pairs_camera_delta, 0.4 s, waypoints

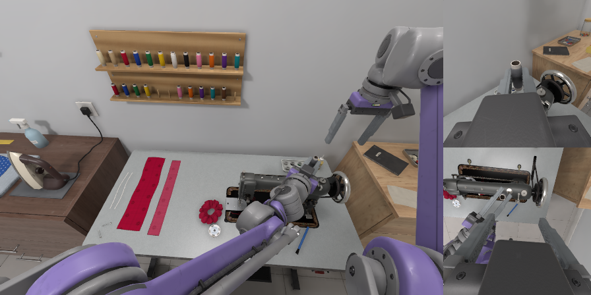R 348 -22 525, 0 69 72, 100 5 -5, 80. L 312 50 633, 62 -37 69, 77 46 -44, 17. Camera 795, 0 -70 -72

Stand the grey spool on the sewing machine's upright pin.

R: position x=+0 y=+0 z=+0 | L: position x=+7 y=+15 z=+7 rotation rx=-0.5 ry=+0.7 rz=+0.7 grip=-17
